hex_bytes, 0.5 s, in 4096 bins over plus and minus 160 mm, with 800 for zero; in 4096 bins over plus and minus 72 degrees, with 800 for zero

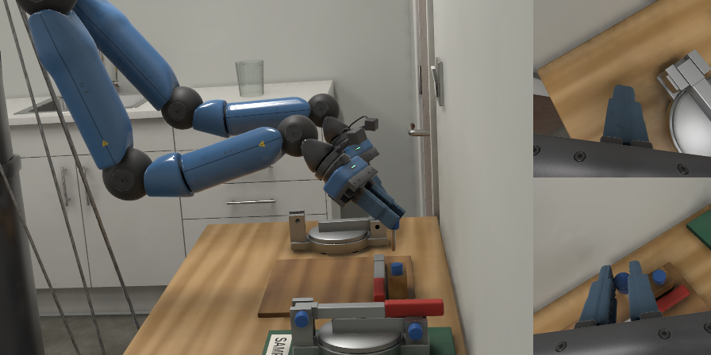R 188 439 1493, 70 63 -35, -50 7 -86, 18. L 209 500 1880, 48 81 -32, -72 16 -68, 0. Base. Camera 584, -2 23 97, 100 7 0

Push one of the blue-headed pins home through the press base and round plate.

7707237B586A68A99EFFF7449B78E78107F7660FFF800800800
